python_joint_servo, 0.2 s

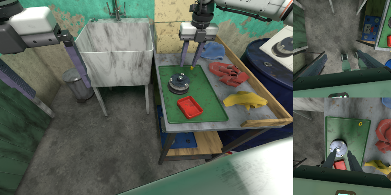R joints 105 46 -105 73 -79 89 -137, 551 -340 147, 0 0 -100, -30 -95 0, 46. L joints 116 35 -92 101 -67 98 -112, 419 135 259, 0 0 -100, 0 -100 0, 128. Torso joints 327. Camera 143 -21 490, 60 -18 -78, -28 -96 0
right.servo_j([1.835, 0.809, -1.832, 1.281, -1.379, 1.557, -2.390])
right.gripper.move(0.046)
left.servo_j([2.019, 0.609, -1.603, 1.766, -1.163, 1.716, -1.960])
left.gripper.move(0.128)
torso.move(0.327)

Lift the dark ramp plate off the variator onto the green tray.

right.servo_j([1.821, 0.811, -1.834, 1.307, -1.385, 1.538, -2.367])
